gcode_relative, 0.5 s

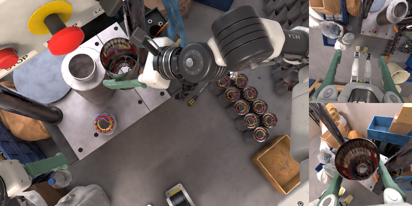R 558 -177 374, 57 49 -66, 65 -76 0, 87. L 424 95 481, 0 0 -100, 0 -100 0, 124. Camera 334 -129 1060, 14 -10 -99, -57 -82 0

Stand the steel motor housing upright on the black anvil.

T1 G91 G1 X26.9 Y22.4 Z-0.5 A-0.3 B0.2 C0.0 S77.7
